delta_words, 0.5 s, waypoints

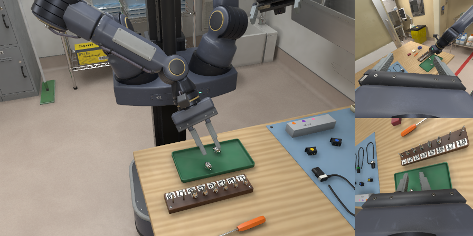R 72 550 610, 42 78 -47, -91 37 -19, 29. L 264 293 874, -31 20 -93, -87 34 36, 110. Camera 625, -1 60 80, 100 2 0

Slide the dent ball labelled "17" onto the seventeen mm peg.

R right 22 down 27 away 52 tipnear 23 ccw 25 tipleft 5 L right 0
